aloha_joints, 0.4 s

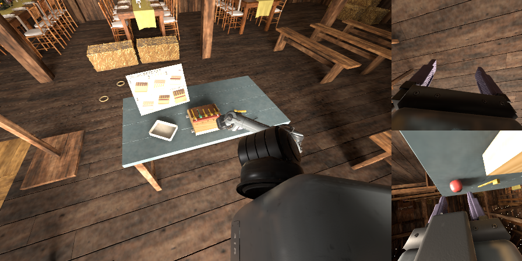R joints -47 33 43 89 -42 -90 -28, -19 -743 58, -61 -54 -57, 66 -75 0, 50. L joints -1 -2 -13 101 6 -95 101, 434 140 23, 8 -7 -99, -99 -8 -8, 94. Torso joints 544. Head -80 53. Camera 173 -73 819, 11 -59 -80, -98 -18 0
[-0.023, -0.042, -0.224, 1.761, 0.105, -1.649, 1.761, 1.00, -0.816, 0.578, 0.750, 1.560, -0.738, -1.565, -0.480, 0.54, 0.544, -1.394, 0.927]

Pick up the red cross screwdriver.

[-0.023, -0.042, -0.223, 1.761, 0.105, -1.650, 1.760, 1.00, -0.859, 0.668, 0.659, 1.403, -0.663, -1.407, -0.445, 0.54, 0.544, -1.393, 0.927]
